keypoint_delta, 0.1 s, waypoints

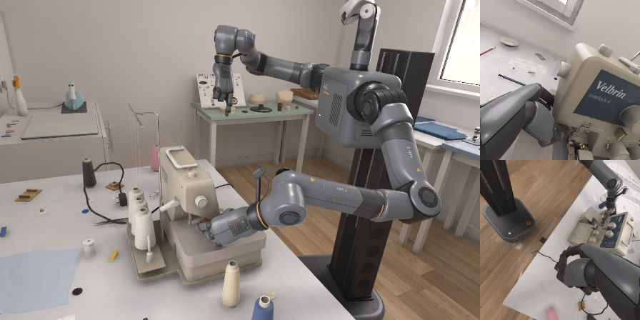R -58 238 1142, -28 83 49, 26 55 -79, 0, tips 35 77 95, 30 110 121, 6 40 65, -13 38 60. L -50 447 650, -46 53 72, 75 -21 63, 6, tips 17 -30 123, 25 -60 125, 6 -45 64, -14 -43 57. Base. Camera 1312, 2 38 92, 100 -6 0

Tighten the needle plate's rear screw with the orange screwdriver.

R499500500499498503501503496t500500500i500500500m500500501r500500500 L507500506478502487489499492t505477492i498523490m500500500r500500500 B500500500
